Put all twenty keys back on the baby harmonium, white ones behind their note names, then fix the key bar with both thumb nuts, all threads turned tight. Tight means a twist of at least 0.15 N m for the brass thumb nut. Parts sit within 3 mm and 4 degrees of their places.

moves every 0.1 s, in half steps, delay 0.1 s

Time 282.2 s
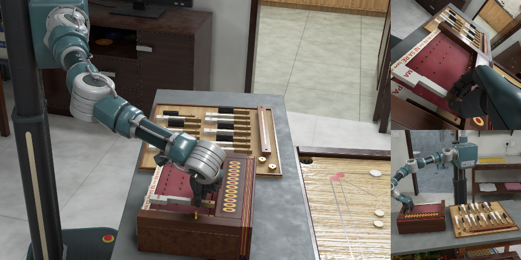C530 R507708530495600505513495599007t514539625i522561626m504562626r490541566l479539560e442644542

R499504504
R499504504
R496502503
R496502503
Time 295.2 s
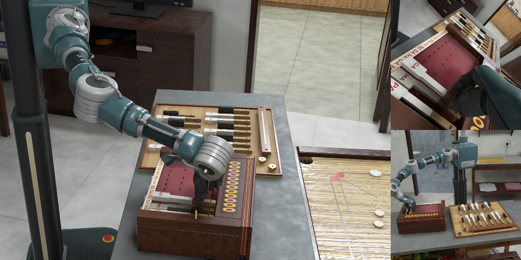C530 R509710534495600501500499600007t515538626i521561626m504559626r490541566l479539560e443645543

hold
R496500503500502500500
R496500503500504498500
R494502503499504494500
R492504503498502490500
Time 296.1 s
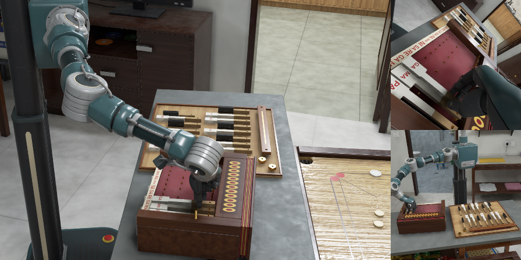C530 R508711534505600500501500600007t515538626i521561626m504559626r490541566l479539560e437643540

R496500503499498494500
R494500503499500496500
R496498503500502498500
hold
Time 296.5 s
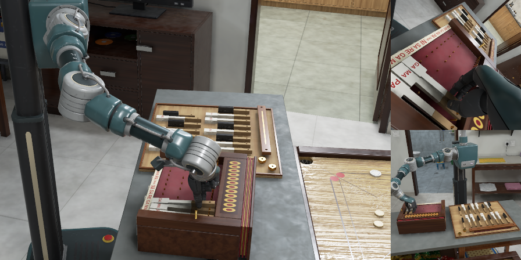C530 R508711534508600499500501600007t515538626i521561626m504559626r490541566l479539560e436642540

hold
hold
R496498503t499503499i500496499m500496499
Rt499500500i500499500m500499500
R496494503t500499500i500501500m500501500
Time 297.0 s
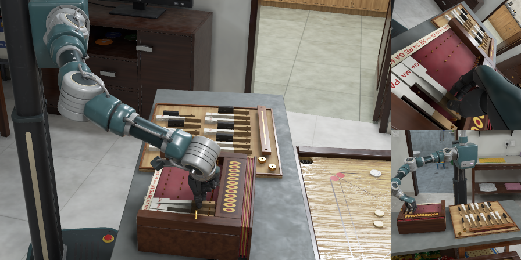C530 R508711534508600499501501600009t515536626i521561626m503559626r490541566l479539560e435642540

R496490503t500499500i500502500m500502500
R499482504i499503500m500503500
R497470509t500498500i499503500m500503500
R496454527t500493499i501504499m501505499
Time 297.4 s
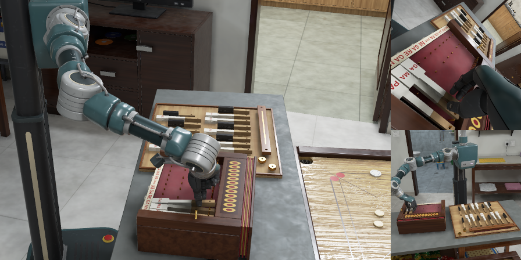C530 R508708534508600499501501600013t515535626i520564627m503562626r490541566l479539560e434641539

R496446549t500495499i502501499m502503499
R495452576i503499500m502500500
R494466598i502498500
R494482609500498502500t500500499
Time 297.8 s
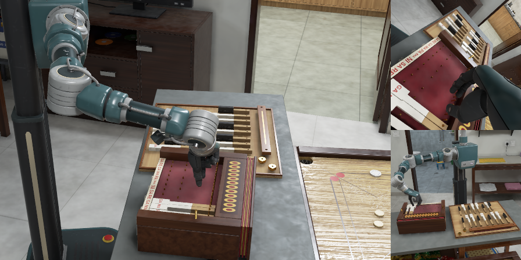C530 R507699549508600499501501600019t515530625i523564626m505564626r490541566l479539560e428636537

R495492612
R495498612m501500500
R494500610
R493500613502500502500
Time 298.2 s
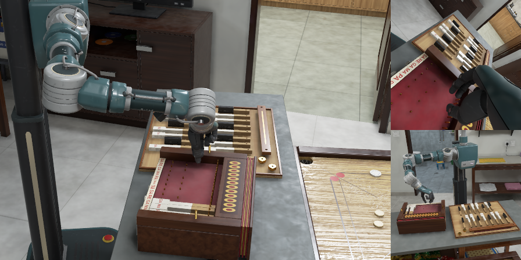C530 R506698573506600499500501600019t515530624i524564626m506563626r490541566l479539560e427636537

R493500613
R495498612
R495498612500500502500e534514508
R495498612e540516511
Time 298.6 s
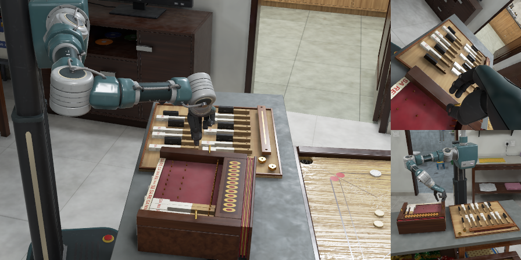C530 R504698596505600499500501600019t515530624i524564626m507563626r490541566l479539560e433639539

R495500612e545516515
R493502613502498502500
R493502613
R495508612
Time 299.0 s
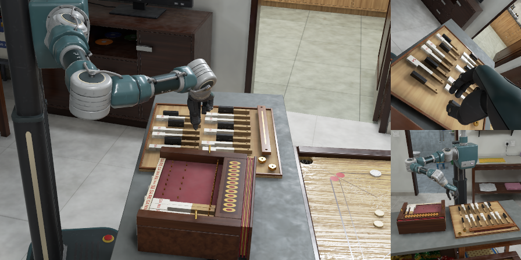C530 R503698620503600500499500600019t515530624i524564626m507563626r490541566l479539560e444643543

R495516612500500500500
R492522611
R492528609500500502500e565528546
R492532607e566528554
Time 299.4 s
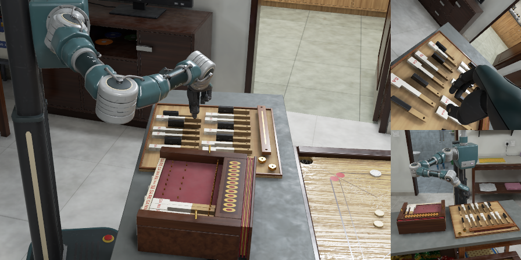C530 R502703643502600499498501600019t515530624i524564626m507563626r490541566l479539560e458650552

R494532607e563530558
R494534607
R494534607502500500500
R492534607500498502500
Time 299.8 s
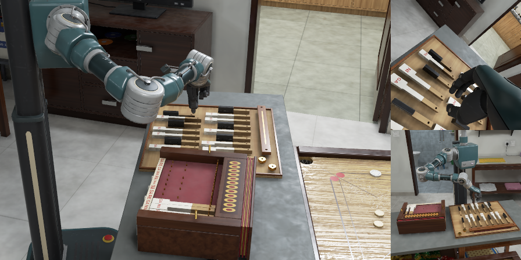C530 R501710666501600499498501600019t515530624i524564626m507563626r490541566l479539560e472657567

R494534607
R493536603e542528580
R493538592502500500500
R494542570
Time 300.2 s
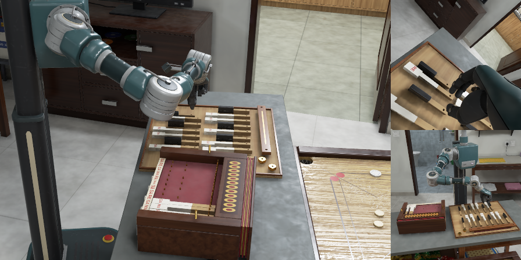C530 R500718687500600499497501600019t515530624i524564626m507563626r490541566l479539560e481664584

R493550546
R495546521
R497536507
R498522502500500500500
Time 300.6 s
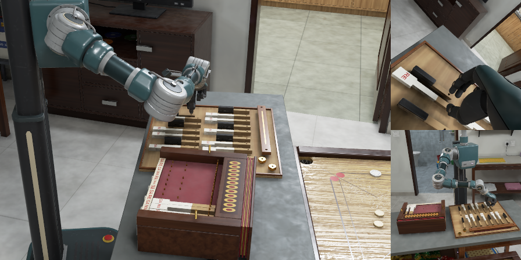C530 R499727693500600500497500600019t515530624i524564626m507563626r490541566l479539560e481669590

hold
hold
hold
R493506495
R492516491
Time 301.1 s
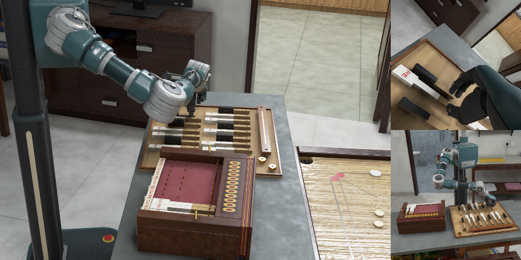C530 R499728693500600500497500600019t515530624i524564626m507563626r490541566l479539560e481670590

R493522493
R495520497
R496514499
R498508500
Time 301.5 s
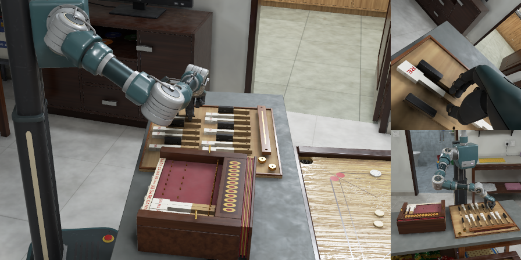C530 R498732692500600500497500600018t515530624i524564626m506563625r490541566l479539560e480672590

Rm500501500
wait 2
Rm500502501
R496498501
hold
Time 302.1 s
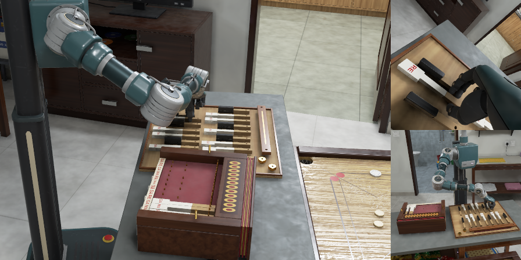C530 R498733692500600500497500600018t515530624i524563626m506562625r490541566l479539560e480672590

R498498502m500502501
Rm500501500
Rm500499500
Rt500506500i498496500m498495500
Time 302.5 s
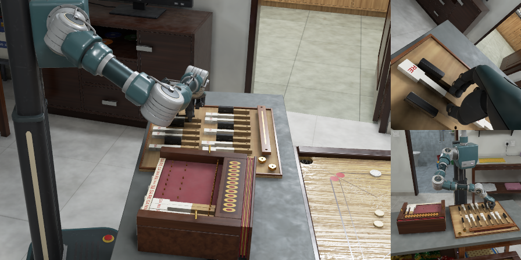C530 R498733692500600500497500600019t515530624i524564626m506564626r490541566l479539560e480672590

Rt500508500i498495500m498493499
Rt501509500i498495499m498493498
Rt501509499i499493498m499492497
Rt502512498i499492498m500493497
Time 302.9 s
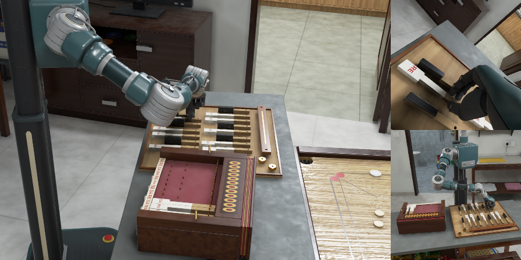C530 R498733692500600500497500600006t515537625i521559625m504557624r490541566l479539560e480672590

Rt501514497i499493498m500492497
Rt501516495i499493498m501492496
Ri500493497
Rt500511495i500492497
Rt499509496
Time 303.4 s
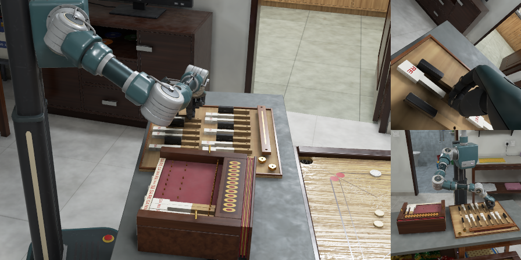C530 R499732692500600500497500600000t516542624i521554624m504555624r490541566l479539560e480672590

hold
hold
Rt498502499i500497499m500497498
Rt500501500i500499500m500499500
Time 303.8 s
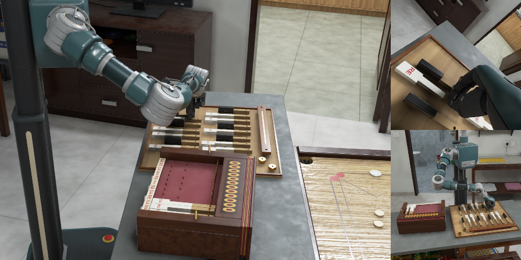C530 R499732692500600500498500600000t516541624i521553624m504554624r490541566l479539560e480672590

Rt500499500i500501500m500501500
Ri500502500m500502500
R498498500t500498500i500503500m500503500
R498488500t500497500i500503500m500503500
R498458500t500491500i500507500m500506500
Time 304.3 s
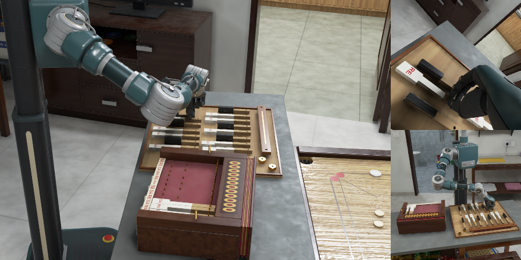C530 R498731692500600500497500600002t516539624i521556624m504557624r490541566l479539560e480671589

R498434502t500492500i501506501m501505501
R499452504t499493500i502505501e512474498
R497490507i502503501m501502501
R497520507
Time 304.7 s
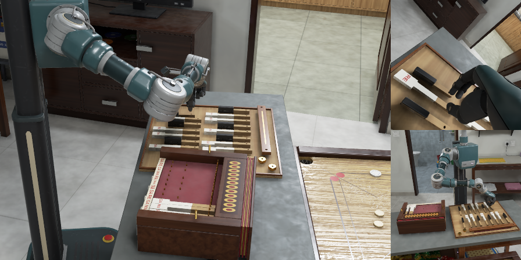C530 R498723692500600500497500600016t515531624i523562625m505562625r490541566l479539560e482667589

R497530505
R496522501
R498508500m501501500
hold
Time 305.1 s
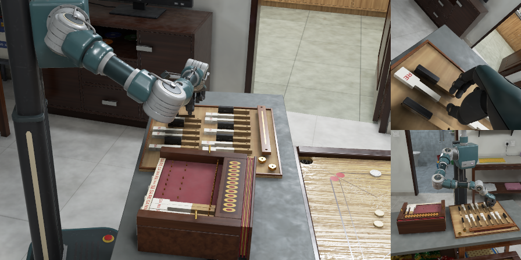C530 R498727692500600500497500600017t515530624i524563625m506563625r490541566l479539560e481669589

hold
R499512496
R499524492
R499530492
R497526496
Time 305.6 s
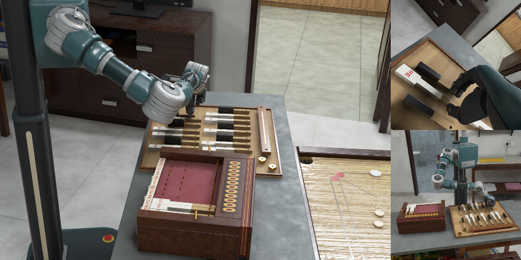C530 R499731691500600500497500600018t515530624i524563625m507563625r490541566l479539560e480671589

R498518500
R498508502502500500500
hold
R498500500
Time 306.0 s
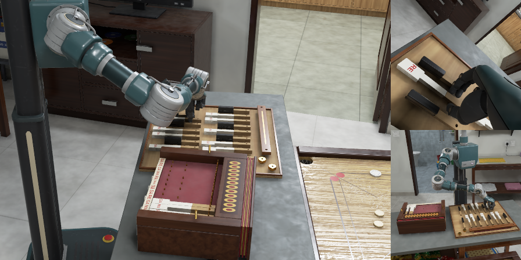C530 R499734691500600501497499600018t515530624i524563625m507563625r490541566l479539560e479672589

hold
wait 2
Rt500506501i498496500m498496501
Rt500508500m498494499
Rt501510500i498496500m498494499
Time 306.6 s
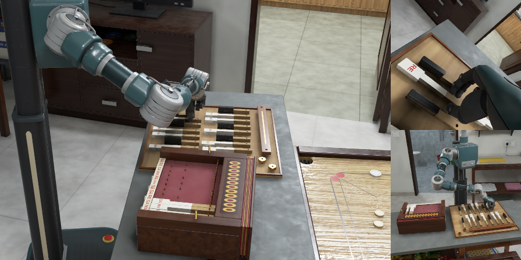C530 R499734691500600501497499600011t515534625i522561625m505560625r490541566l479539560e479672589

Rt502512497i499495499m499493497
Rt502515496i499494499m499493497
Rt502517495m500493497
Rt501517495m500492497
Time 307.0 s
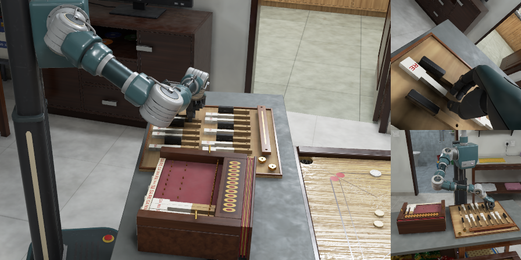C530 R499734691500600501497499600008t515537625i521561626m503558625r490541566l479539560e479672589

Rt501518494i500493498
hold
Rt500519493
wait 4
R498502500
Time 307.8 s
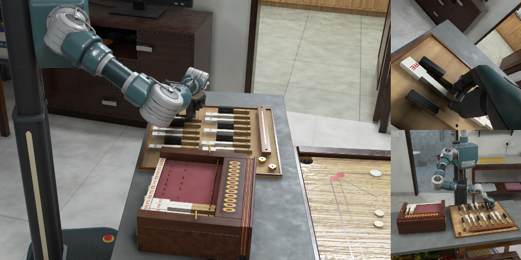C530 R499734691500600501497499600007t515538625i522561626m503559625r490541566l479539560e479672589

hold
hold
R498494502
R498484502
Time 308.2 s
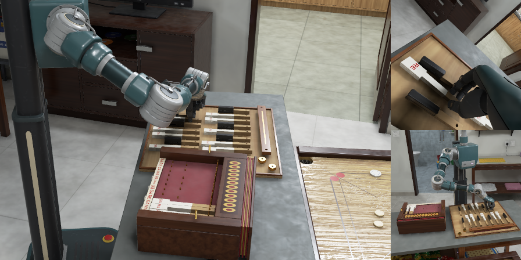C530 R499734691500600501497499600007t515538625i522561626m503559625r490541566l479539560e479672589

R498466502
R496458503
R498470502
R498488502
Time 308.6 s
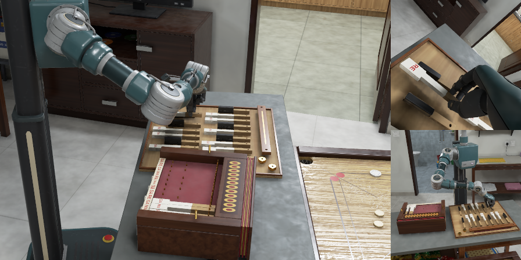C530 R499727691500600501497499600007t515538625i522561626m503559625r490541566l479539560e480669588

R498498500
hold
R496496501
R496482503
R498462500
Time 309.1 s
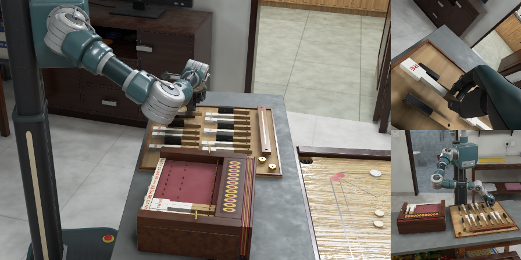C530 R498726691500600501497499600007t515538625i522561626m503559625r490541566l479539560e481669588

R499446484
R502440465e498462464
R503446435
R503452412500500502500
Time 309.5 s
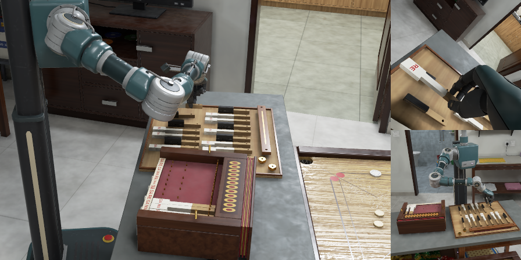C530 R499715685500600501497499600007t515538625i522561626m503559625r490541566l479539560e480662580

R503458400
R505462396
R505464396
R505464396500500502500
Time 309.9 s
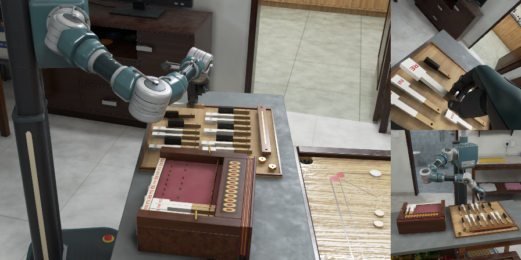C530 R500706663500600501498499600007t515538625i522561626m503559625r490541566l479539560e469655562

R505462396
R504462394e440460443
R504466394498502502500
R504472392
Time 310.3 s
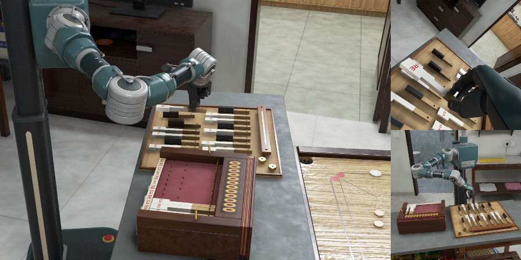C530 R502699641499600502498498600007t515538625i522561626m503559625r490541566l479539560e455648549

R504478392500500502500
R506484390
R506490390500500502500
R506494390
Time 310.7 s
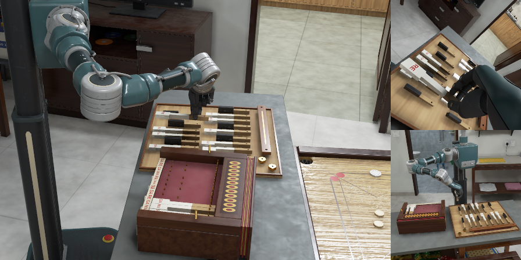C530 R504695617498600503498497600007t515538625i522561626m503559625r490541566l479539560e442643542

R504498390
R503500388
R503500388498500502500
R504498390
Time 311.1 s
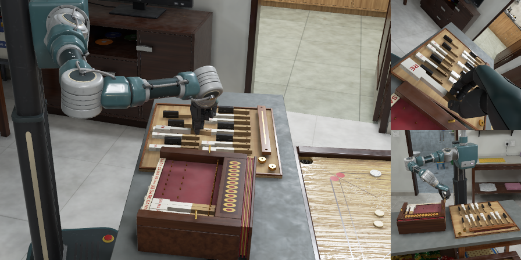C530 R505695592497600503499497600007t515538625i522561626m503559625r490541566l479539560e434639539

R504498390500500502500
R504500390
R504500390
R504502392498500502500
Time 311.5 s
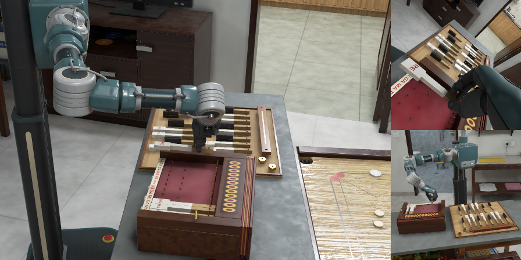C530 R507695568496600504499496600007t515538625i522561626m503559625r490541566l479539560e432639539

R503512398
R502526406e532510509
R502538429
R502544451500500500500
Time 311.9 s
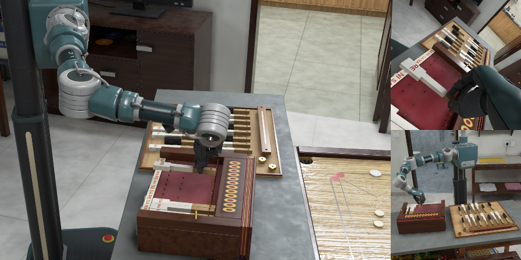C530 R508699547495600504499496600007t515538625i522561626m503559625r490541566l479539560e438641540

R499544470
R497532482
R497516494
hold
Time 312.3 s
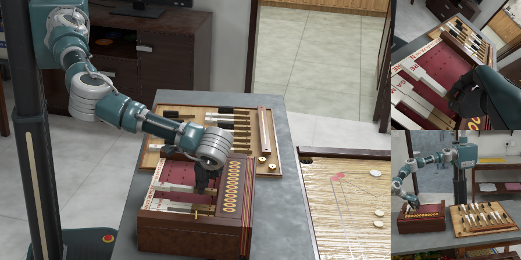C530 R509707540495600504499496600007t515538625i522561626m503559625r490541566l479539560e441643542

hold
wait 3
R498496502
hold
R496496503
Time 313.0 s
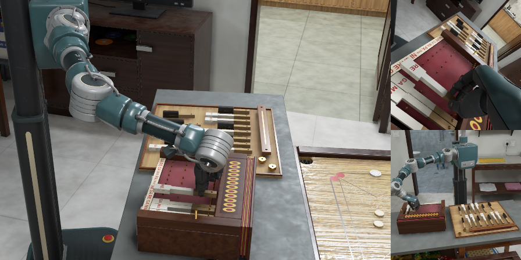C530 R509707540495600504499496600007t515538625i522561626m503559625r490541566l479539560e441643542

hold
hold
R496502503
R496506501500500502500
R496506501
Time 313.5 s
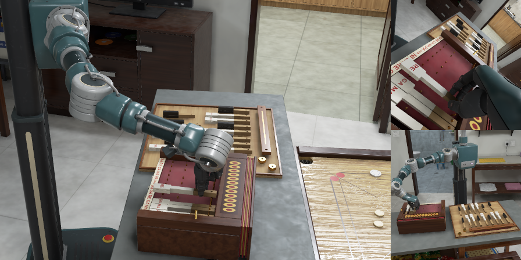C530 R509707540495600504499496600007t515538625i522561626m503559625r490541566l479539560e441644542

R498504502
R499504504
R499504504
R497504505
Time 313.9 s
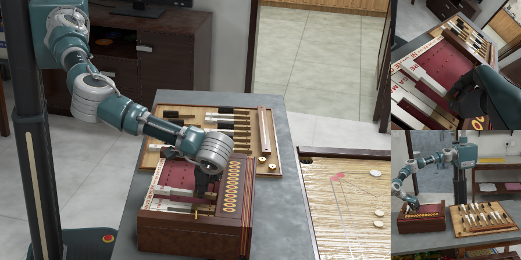C530 R509709540494600504499496600007t515538625i522561626m503559625r490541566l479539560e442644542

R496502503
hold
hold
hold
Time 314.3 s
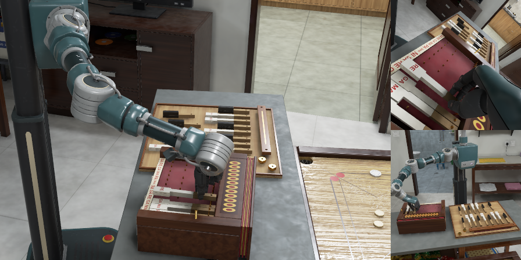C530 R509709540494600504499496600007t515538625i522561626m503559625r490541566l479539560e442644542

R499500504500502498500
R499502504500504498500
R496504503499504496500
R494508503499502494500
R494510503499500494500
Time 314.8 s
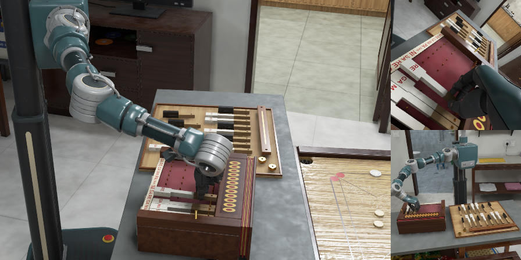C530 R509711540496600504501496600007t515538625i522561626m503559625r490541566l479539560e440644541

R496508501499498494500
R498506502500496498500
R498504502500496502500
R498506502501498504500
